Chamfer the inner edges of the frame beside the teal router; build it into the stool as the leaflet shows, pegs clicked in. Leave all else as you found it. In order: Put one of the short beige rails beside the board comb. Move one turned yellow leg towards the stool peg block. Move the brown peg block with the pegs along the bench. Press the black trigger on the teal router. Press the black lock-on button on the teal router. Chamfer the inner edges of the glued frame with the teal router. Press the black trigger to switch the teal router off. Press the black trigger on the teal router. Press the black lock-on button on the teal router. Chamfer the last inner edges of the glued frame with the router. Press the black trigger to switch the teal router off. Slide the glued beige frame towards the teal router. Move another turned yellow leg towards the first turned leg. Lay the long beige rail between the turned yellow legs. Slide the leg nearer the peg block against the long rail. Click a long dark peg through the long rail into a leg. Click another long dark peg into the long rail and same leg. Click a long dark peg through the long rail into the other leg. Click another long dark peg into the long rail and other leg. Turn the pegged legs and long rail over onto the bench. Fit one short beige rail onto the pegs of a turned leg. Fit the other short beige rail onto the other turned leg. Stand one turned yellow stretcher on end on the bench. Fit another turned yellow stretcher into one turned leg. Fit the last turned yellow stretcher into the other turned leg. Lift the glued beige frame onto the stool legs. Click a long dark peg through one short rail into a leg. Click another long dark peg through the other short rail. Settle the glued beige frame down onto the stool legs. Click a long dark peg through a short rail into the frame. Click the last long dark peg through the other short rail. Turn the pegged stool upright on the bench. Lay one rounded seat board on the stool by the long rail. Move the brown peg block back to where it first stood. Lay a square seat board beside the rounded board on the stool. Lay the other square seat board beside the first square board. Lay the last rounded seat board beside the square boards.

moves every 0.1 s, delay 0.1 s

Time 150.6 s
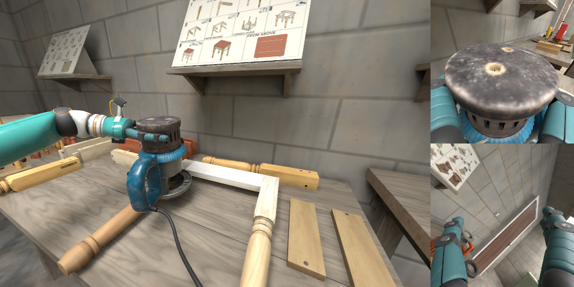C520 R656468192578458547500425434126t500425646i512574647m488574647e560537133 L464530361595519523524497403101t500558646i512441646m488439647e391528274 E546520

L496494494e493495497
L496494495e493494498
Le494494499
Le495494501
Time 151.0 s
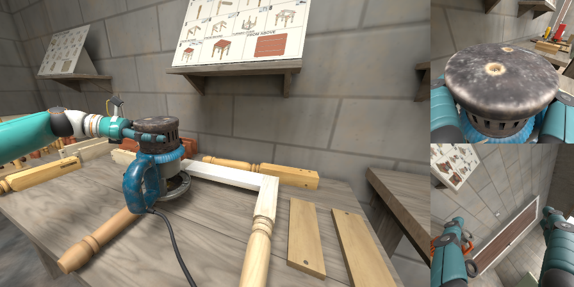C520 R656468192578458547500425434126t500425646i512574647m488574647e560537133 L463530358596519523524496403101t500558646i512441646m488439647e391528272 E546520

Le495495502
Le495495502
Le496495502
Le496495502
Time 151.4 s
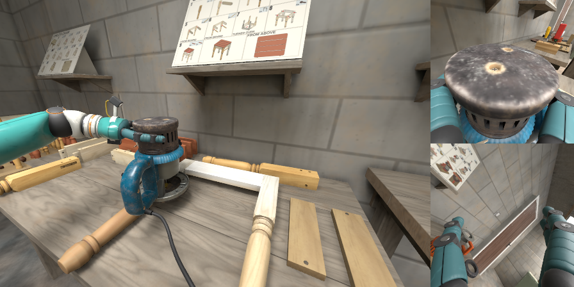C520 R656468192578458547500425434126t500425646i512574647m488574647e560537133 L463530358595519523525496403101t500558646i512441646m488439647e390528272 E546520

Le496496502
Le496496502
Le496496502
Le496496502
